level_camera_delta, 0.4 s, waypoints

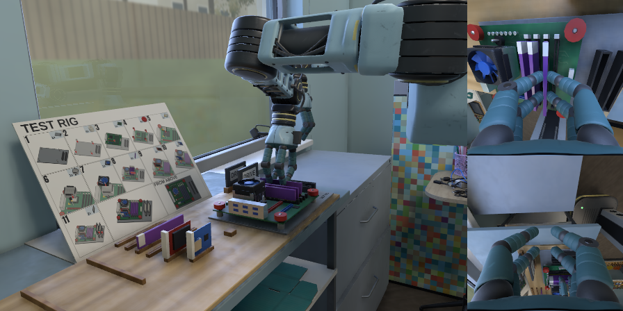R 183 207 1163, -8 99 -11, 81 0 -58, 17, tips 19 -17 131, 19 16 132, -19 17 131, -19 -17 131. L 96 269 904, -15 96 -22, 54 27 80, 0, tips 19 8 130, 19 -8 131, -19 -8 130, -19 8 130. Base. Camera 342, -1 22 98, 100 5 0

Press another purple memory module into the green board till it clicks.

R500500500500500500499t500501501i500500499m500500500r500500500 L500504500500500500500t500478487i500535473m500534475r500466475 B500500500
